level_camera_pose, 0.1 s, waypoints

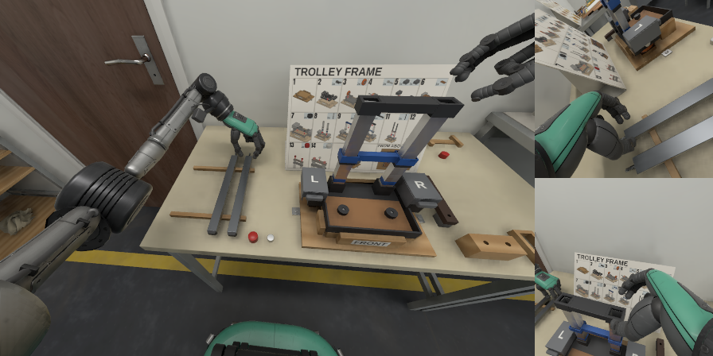R 308 109 288, -56 81 20, 15 -14 98, 44, tips 15 17 124, 24 76 125, 6 76 125, -10 40 66, -21 39 59. L -72 383 450, 0 100 -6, -100 0 8, 31, tips 15 -24 125, 24 -70 125, 6 -70 125, -10 -40 66, -21 -39 60. Base. Head 5 35. Camera 1195, -2 75 66, 100 2 0
R577527322444581520515486598044t500500500i500500500m500500500r500500500l500500500 L482596363500600494400500508031t500500500i500500500m500500500r500500500l500500500 B500500500 E500500

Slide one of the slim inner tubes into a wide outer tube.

R577527322444580521514485598043i500499500m500499500 L482598363499600494400499507031i500499500
